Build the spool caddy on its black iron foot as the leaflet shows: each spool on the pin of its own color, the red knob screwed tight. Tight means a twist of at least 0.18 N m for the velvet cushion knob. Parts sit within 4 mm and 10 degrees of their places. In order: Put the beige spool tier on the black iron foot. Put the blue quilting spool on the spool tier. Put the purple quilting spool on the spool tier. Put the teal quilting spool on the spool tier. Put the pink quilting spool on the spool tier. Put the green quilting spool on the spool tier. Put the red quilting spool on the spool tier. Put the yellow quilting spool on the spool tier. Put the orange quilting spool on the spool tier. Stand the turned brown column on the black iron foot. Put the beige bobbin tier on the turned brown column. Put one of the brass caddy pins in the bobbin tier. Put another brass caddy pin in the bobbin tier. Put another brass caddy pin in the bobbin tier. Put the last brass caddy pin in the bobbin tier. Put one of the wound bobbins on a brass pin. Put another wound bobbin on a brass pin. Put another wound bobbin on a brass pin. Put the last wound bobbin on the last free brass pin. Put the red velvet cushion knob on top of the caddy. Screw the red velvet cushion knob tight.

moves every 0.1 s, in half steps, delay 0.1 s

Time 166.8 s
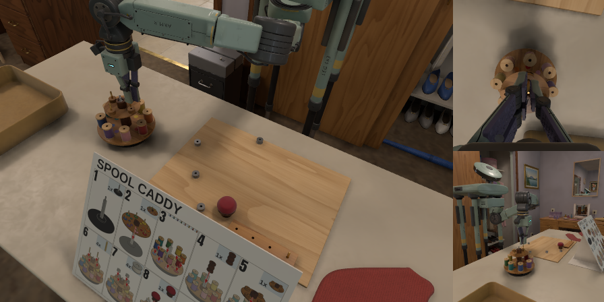C547 R437641420500600500461500408003e526589409

R500506500
R500506500
hold
R500504500
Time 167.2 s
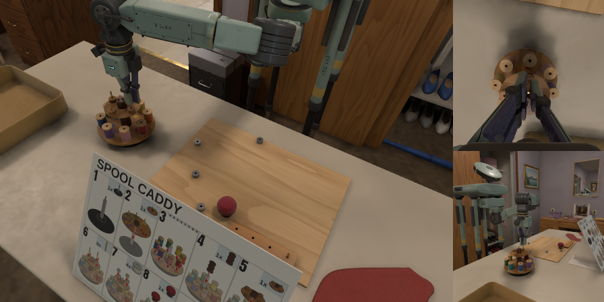C547 R437642420500600500461500408003e526589408

R500504500
R500506500
R500506500
R500508500
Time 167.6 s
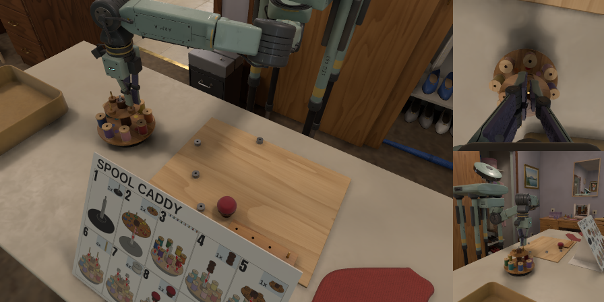C547 R437643420500600500461500408003e526590408

R500508500
R500508500
hold
hold
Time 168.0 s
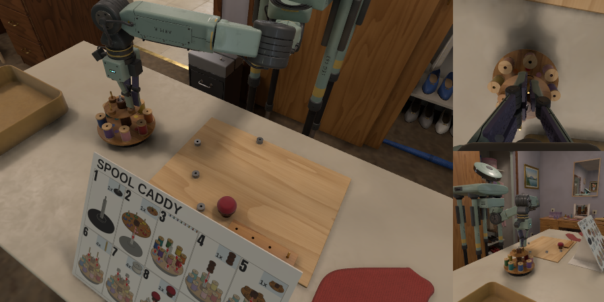C547 R437645420500600500461500408003e526590408

hold
R500500500501500502510
hold
hold
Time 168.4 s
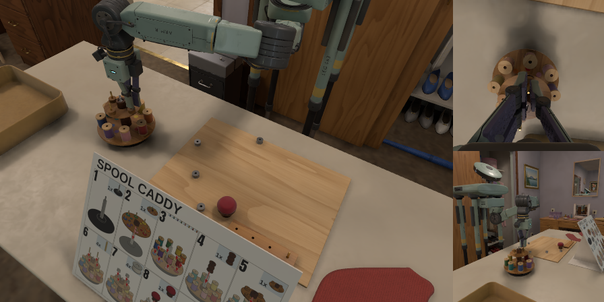C547 R437645420499600500461500408008e527591408

hold
hold
hold
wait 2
R504482495
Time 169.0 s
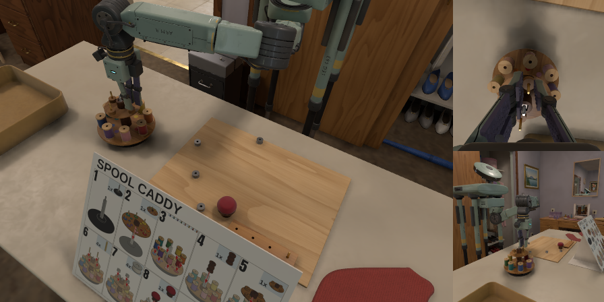C547 R437645420499600500461500408016e527591408

R510462490500500500504
R531450471
R551452451
R567470435502498499500
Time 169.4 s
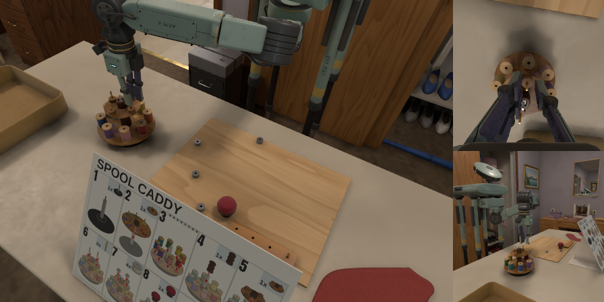C547 R442637416499600500461500408020e533587407

R575492430500496497500
R576508427
R576516427500498500500
R579520425500496500500
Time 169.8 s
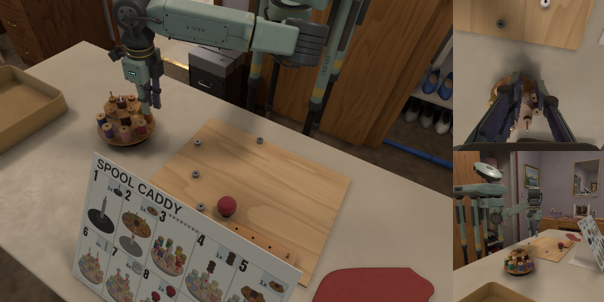C547 R458635401500600500463500407020e549589405

R578520427
R577520428499496498500
R574520428
R574522428500496500500
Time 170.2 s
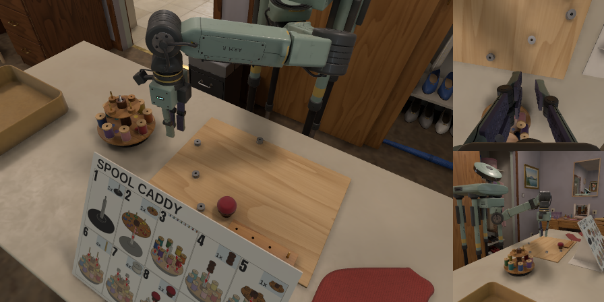C547 R475640385499600500466500406020e564592404

R577522426
R577520428499496498500
R577520428499496498500
R576520427
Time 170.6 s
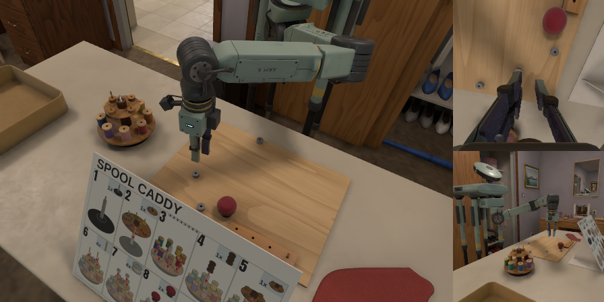C547 R491644370499600500468500405020e575596405

R576520427500496500500
R577522426
R575520430499496498500
R577520428
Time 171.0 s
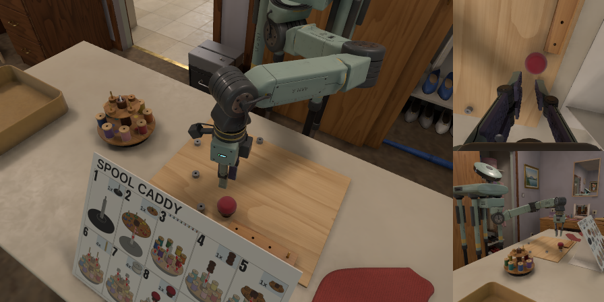C547 R508649354499600501470501405020e581600406

R576520427499498498500
R577522426500496500500
R574522428
R574524431497498500500
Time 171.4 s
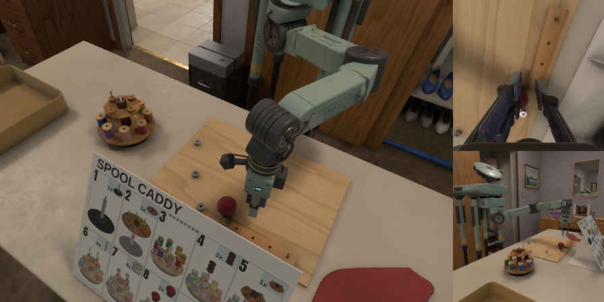C547 R525653338499600501473501404020e583604406

R572526432497498500500
R559526441
R545528453499498498500
R530528469
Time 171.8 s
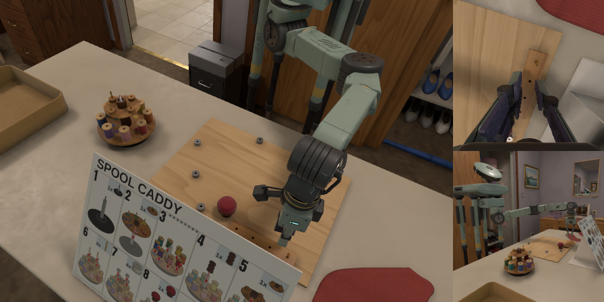C547 R539659325499600501474501404020e580608404

R513522484
R504512495
hold
hold
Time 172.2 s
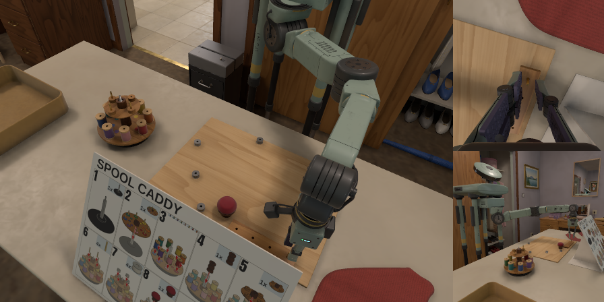C547 R542663322500600501474501403020e579610404

hold
hold
R500514500
R501526502498500501500
R501530502
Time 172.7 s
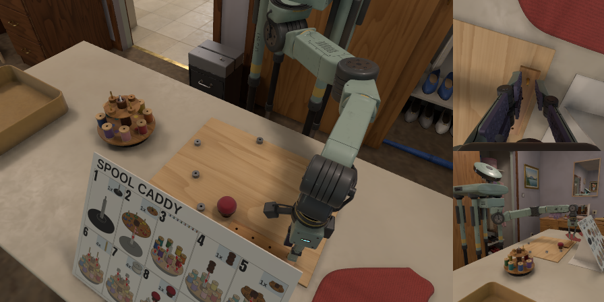C547 R542665322500600500474500403020e580611404

R500520500
R498512501
hold
hold
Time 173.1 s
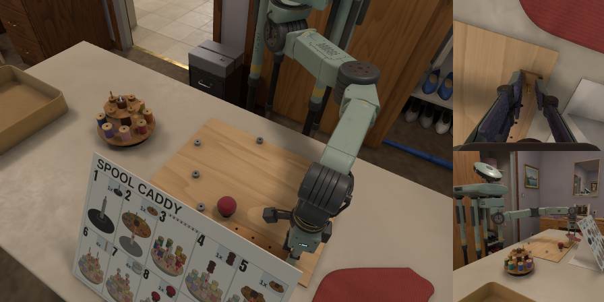C547 R543669322499600500474500403020e581612404

R500498500500500500480
hold
hold
hold
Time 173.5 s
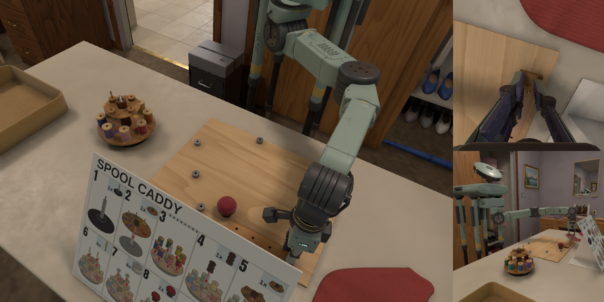C547 R543668322499600500474500403007e581612404

hold
hold
hold
hold
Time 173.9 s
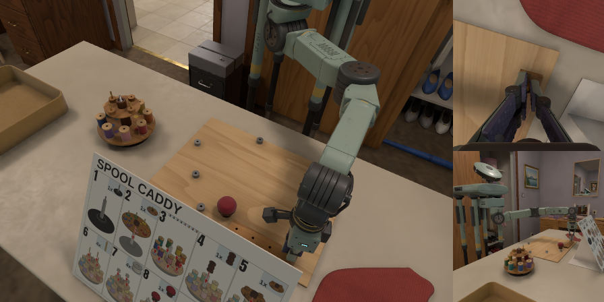C547 R543668322499600500474500403003e581612404

hold
hold
R500482500
R495462503
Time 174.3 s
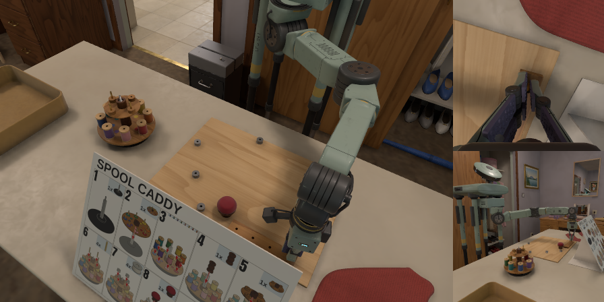C547 R543667322499600500474500403003e581612404

R476450525
R454452550
R440462564
R432470573503498500500
